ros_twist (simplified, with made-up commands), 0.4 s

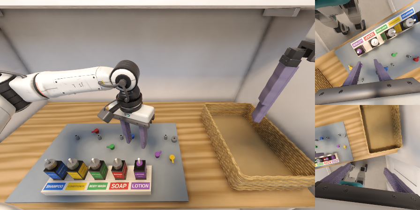R 405 -173 392, 0 0 -100, 0 -100 0, 128. L 386 198 184, -1 0 -100, 1 100 0, 50. Base. Head 20 37. Camera 152 30 565, 75 27 -60, 34 -94 0

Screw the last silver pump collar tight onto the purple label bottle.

right_twist: {linear: {x: 0.000, y: 0.000, z: 0.000}, angular: {x: 0.00, y: 0.00, z: 0.00}}
right_gripper: {position: 0.128}
left_twist: {linear: {x: 0.186, y: -0.111, z: -0.052}, angular: {x: 0.01, y: -0.01, z: 1.71}}
left_gripper: {position: 0.050}
cmd_vel: {linear: {x: 0.000, y: 0.000}, angular: {z: 0.000}}
head: {pan: 0.00, tilt: 0.00}
